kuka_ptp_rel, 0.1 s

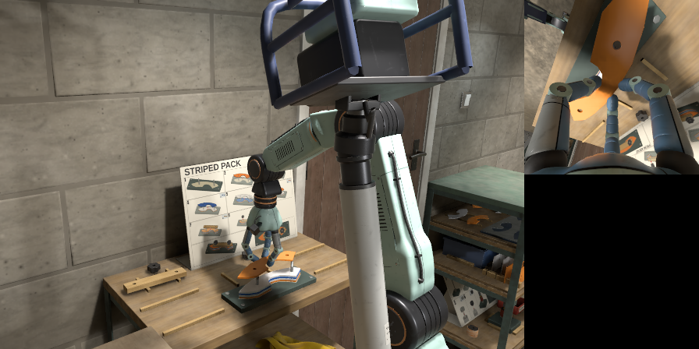R joints 9 1 110 3 58 -6, 389 -57 936, -1 1 -100, 100 -7 -1, 25, tips 0 -25 147, 16 10 145, -14 10 144. Torso joints 140. Base. Camera -340 767 1480, 64 -72 -27, -74 -67 2

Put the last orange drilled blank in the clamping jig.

PTP_REL {A1 0.58, A2 -0.06, A3 0.12, A4 0.12, A5 -0.10, A6 0.74}
GRIP(9.2)
